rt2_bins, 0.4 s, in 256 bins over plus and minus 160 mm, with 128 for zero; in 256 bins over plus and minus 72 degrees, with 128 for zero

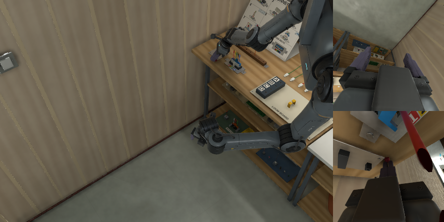R 422 -605 19, 50 0 -87, 0 100 0, 3. L 446 103 136, 10 -28 -95, 90 -39 21, 94. Base. Camera 424 1053 1496, 12 -63 -76, -99 -12 -6

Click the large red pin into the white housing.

0 126 131 135 129 130 119 254 128 128 128 128 128 128 0 128 128 128
